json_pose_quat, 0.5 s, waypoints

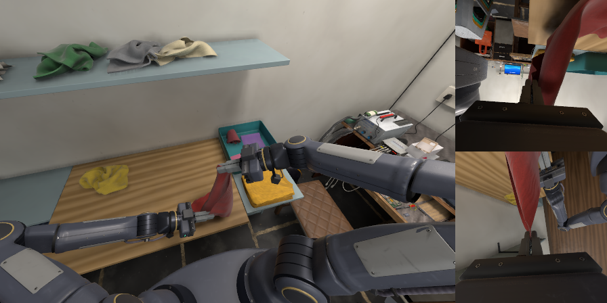R 349 -91 1167, 32 86 -40, -93 37 6, 2. L 316 -30 927, 3 -94 -34, 100 3 -1, 2. Base. Camera 49 -22 1573, 65 -19 -73, -28 -96 0
{"right": {"position": [0.349, -0.091, 1.167], "rotation": [0.441, -0.457, 0.699, 0.328], "gripper": 0.002}, "left": {"position": [0.316, -0.030, 0.927], "rotation": [0.409, 0.568, 0.591, -0.402], "gripper": 0.002}, "base": [0.000, 0.000, 0.000]}

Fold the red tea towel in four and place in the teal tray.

{"right": {"position": [0.371, -0.099, 1.176], "rotation": [0.428, -0.368, 0.796, 0.220], "gripper": 0.000}, "left": {"position": [0.336, -0.005, 0.955], "rotation": [0.372, 0.594, 0.609, -0.371], "gripper": 0.000}}
